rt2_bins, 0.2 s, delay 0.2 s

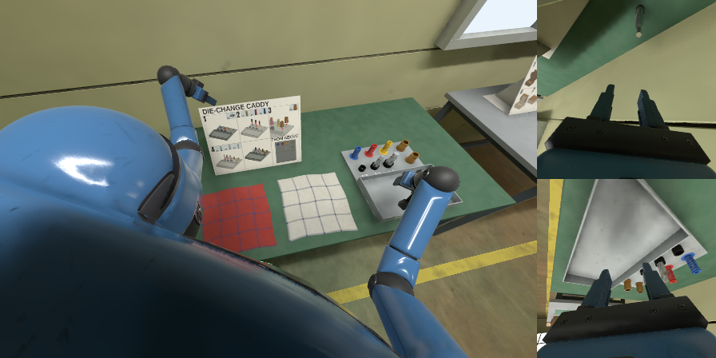R 678 -188 134, 50 0 -86, -2 100 -1, 56. L 588 699 205, 63 0 -78, 2 100 2, 43. Base. Camera 88 39 760, 45 30 -84, 55 -83 0

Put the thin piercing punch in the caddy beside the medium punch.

0 128 128 128 128 128 128 104 125 130 107 126 127 129 140 128 128 128
